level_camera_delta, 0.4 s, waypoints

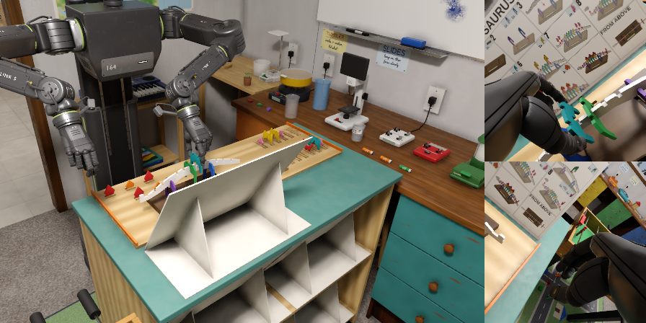R -368 543 849, 0 100 0, 64 0 -76, 19, tips 13 24 105, 20 55 105, 5 55 105, -9 34 55, -19 34 49. L -111 584 994, 0 100 -1, -64 0 76, 32, tips 12 -8 104, 12 -70 106, 5 -37 56, -8 -35 50, -18 -34 45. Base. Camera 721, 2 51 86, 100 -4 0

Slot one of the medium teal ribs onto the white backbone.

R500500500500500500501t500500500i500500500r500500500l500500500 L499510501500500500485t500493499i500506500m500500500r500500500l500500501 B500500500
